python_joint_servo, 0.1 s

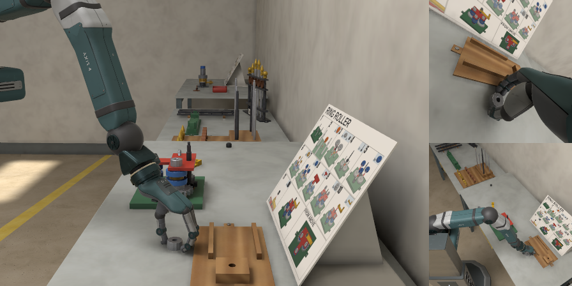R joints 91 69 90 -15 0, 67 -608 16, 0 0 -100, -1 -100 0, 40, tips 15 19 124, 24 74 126, 6 74 125. Torso joints 769. Base. Camera -662 -1118 437, 84 48 -23, 50 -87 1
arm.servo_j([1.584, 1.201, 1.564, -0.267, 0.002])
arm.gripper.move(0.040)
arm.move_thumb(0.015, 0.019, 0.124)
arm.move_index(0.024, 0.074, 0.126)
arm.move_middle(0.006, 0.074, 0.125)
torso.move(0.769)
base.move(0.000, 0.000, 0.000)

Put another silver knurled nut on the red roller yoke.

arm.gripper.move(0.032)
arm.move_thumb(0.015, 0.023, 0.124)
arm.move_index(0.024, 0.068, 0.126)
arm.move_middle(0.006, 0.070, 0.125)
